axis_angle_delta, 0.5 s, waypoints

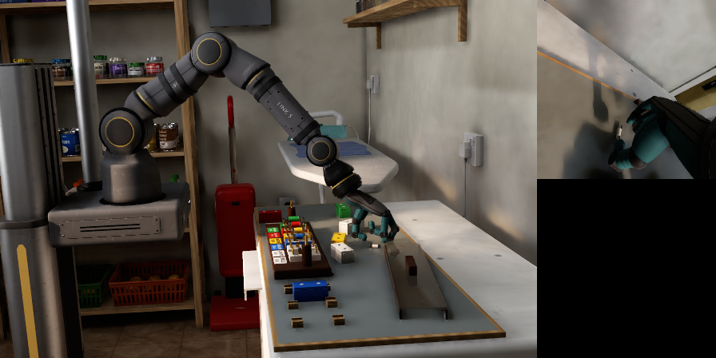R 575 -184 21, -1 1 -100, 85 -52 -2, 19, tips 14 17 91, 14 61 92, 5 37 58. Base. Camera 303 -1425 399, 5 98 -18, 100 -6 -4

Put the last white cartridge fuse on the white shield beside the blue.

position: 0.2 0.0 1.6; rotation: -0.02 -0.01 -1.00 44.0; gripper: 1.9; thumb: 0.0 0.0 0.0; index: 0.0 0.0 0.0; middle: 0.0 0.0 0.4
base: 0.0 0.0 0.0
